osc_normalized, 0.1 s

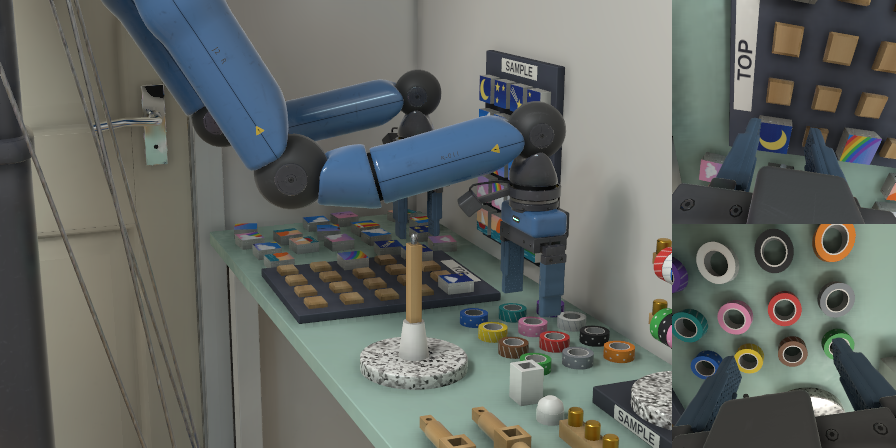R 549 -362 77, 0 0 -100, 0 -100 0, 94. L 540 9 75, 0 -1 -100, -100 7 0, 46. Base. Camera -150 -1628 568, 31 91 -26, 95 -32 -1

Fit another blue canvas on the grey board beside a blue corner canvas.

[0.000, 0.000, 0.000, 0.000, 0.000, 0.000, -1.00, -0.006, 0.149, -0.005, -0.002, -0.003, -0.003, 0.02, 0.000, 0.000, 0.000]
